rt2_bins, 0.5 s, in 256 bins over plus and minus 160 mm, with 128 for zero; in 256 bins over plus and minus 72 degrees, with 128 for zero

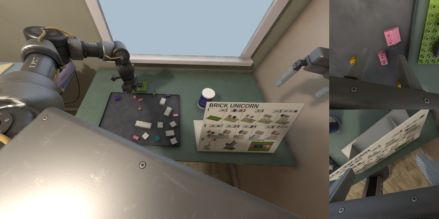R 543 -287 387, 0 0 -100, 0 -100 0, 110. L 492 407 82, 0 1 -100, 99 12 1, 47. Head 23 58. Camera 114 27 693, 48 20 -85, 39 -92 0

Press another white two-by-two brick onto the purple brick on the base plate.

0 128 128 128 128 128 128 0 41 50 125 128 128 103 145 128 128
